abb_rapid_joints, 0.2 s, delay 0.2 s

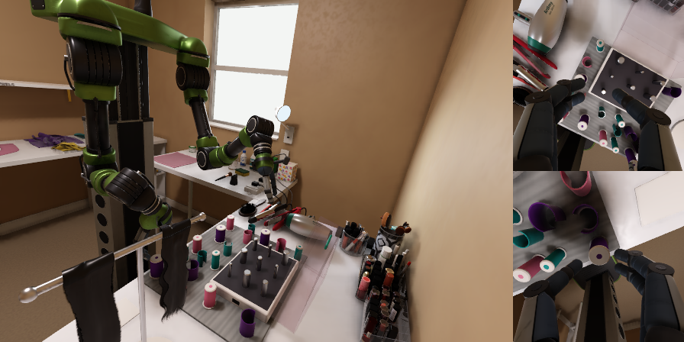R joints 24 -18 127 -139 104 -76, 346 -260 103, 0 0 -100, -42 -91 0, 46, tips 0 -32 146, 12 31 147, -12 31 147. L joints -23 23 107 18 -92 130, 601 2 264, 29 14 -95, 31 -95 -4, 39, tips 0 29 146, 12 -27 147, -12 -27 147. Torso joints 616. Base. Camera 811 -703 593, -34 88 -32, 91 40 12
T_ROB_R: MoveAbsJ [23.7,-18.0,127.4,-138.6,103.7,-76.4], vmax, fine, tool0;
T_ROB_R: g_MoveTo 45.6;
T_ROB_R: Set_thumb [0.0,-32.0,145.5];
T_ROB_R: Set_index [11.5,30.7,147.0];
T_ROB_R: Set_middle [-11.5,30.7,147.0];
T_ROB_L: MoveAbsJ [-22.8,23.3,106.8,17.8,-92.2,130.3], vmax, fine, tool0;
T_ROB_L: g_MoveTo 38.7;
T_ROB_L: Set_thumb [0.0,28.7,145.6];
T_ROB_L: Set_index [11.5,-27.1,146.5];
T_ROB_L: Set_middle [-11.5,-27.1,146.5];
Set_torso [616.0];
Set_base [0.0,0.0,0.0];

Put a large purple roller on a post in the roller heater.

T_ROB_R: g_MoveTo 45.8;
T_ROB_R: Set_thumb [0.0,-32.2,146.2];
T_ROB_R: Set_index [11.5,30.4,146.9];
T_ROB_R: Set_middle [-11.5,30.4,146.9];
T_ROB_L: MoveAbsJ [-20.2,7.6,122.1,19.4,-93.2,142.6], vmax, fine, tool0;
T_ROB_L: g_MoveTo 39.3;
T_ROB_L: Set_thumb [0.0,28.3,145.6];
T_ROB_L: Set_index [11.5,-27.4,146.6];
T_ROB_L: Set_middle [-11.5,-27.4,146.6];
Set_base [-0.1,0.1,0.0];
